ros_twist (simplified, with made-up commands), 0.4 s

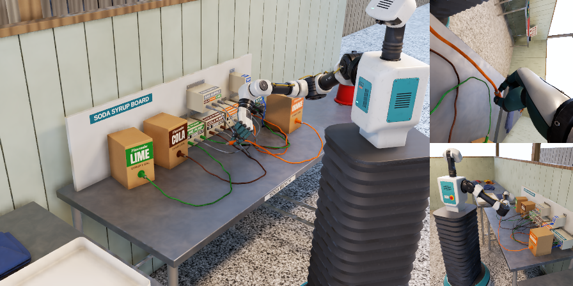R 441 -309 193, 64 10 -77, -22 97 -6, 3, tips 17 34 125, 18 59 126, 7 45 62, -10 43 56, -22 42 51. Base. Camera 915 1393 1053, -20 -87 -44, -98 22 1

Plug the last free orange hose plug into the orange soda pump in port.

twist: {linear: {x: 0.049, y: -0.066, z: 0.156}, angular: {x: -0.06, y: 0.01, z: -0.32}}
gripper: {position: 0.001}
thumb: {thumb_x: 0.001, thumb_y: 0.018, thumb_z: -0.010}
index: {index_x: 0.005, index_y: -0.023, index_z: -0.015}
middle: {middle_x: 0.000, middle_y: 0.000, middle_z: 0.000}
ring: {ring_x: 0.000, ring_y: 0.000, ring_z: 0.000}
little: {little_x: 0.000, little_y: 0.000, little_z: 0.000}
cmd_vel: {linear: {x: 0.000, y: 0.000}, angular: {z: 0.000}}
